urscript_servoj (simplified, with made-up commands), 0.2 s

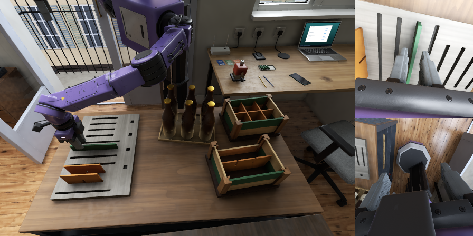R joints 156 53 56 109 -6 -125 111, 401 -240 413, 0 0 -100, -35 -94 0, 94. L joints 92 30 70 69 -55 -87 -160, 608 192 74, 0 0 -100, -68 -74 0, 24. Torso joints 838. Base. Camera 611 753 669, -48 -46 -75, -70 72 0
right: servoj([2.7196, 0.9324, 0.9696, 1.8966, -0.1018, -2.1815, 1.9437])
right: rq_move(0)
left: servoj([1.6142, 0.5168, 1.2156, 1.2010, -0.9641, -1.5139, -2.7900])
left: rq_move(190)
set_torso([0.838])
set_base([0.000, 0.000, 0.0000])

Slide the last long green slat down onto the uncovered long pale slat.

left: servoj([1.5756, 0.5009, 1.2030, 1.1723, -0.9924, -1.4645, -2.8175])
set_base([0.000, 0.000, -0.0001])
